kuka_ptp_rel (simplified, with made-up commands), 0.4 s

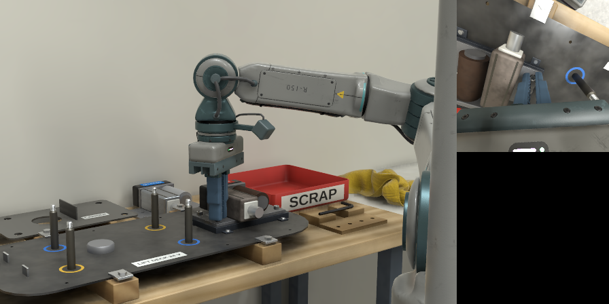R joints 46 80 101 105 103 -98 -155, 546 37 865, -1 0 -100, -57 82 0, 8. Torso joints 410. Camera -496 608 1192, 85 -48 -19, -49 -87 0

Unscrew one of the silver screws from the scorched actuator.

PTP_REL {A1 0.54, A2 -2.29, A3 -1.82, A4 0.13, A5 1.66, A6 2.72, A7 34.18}
GRIP(22.7)
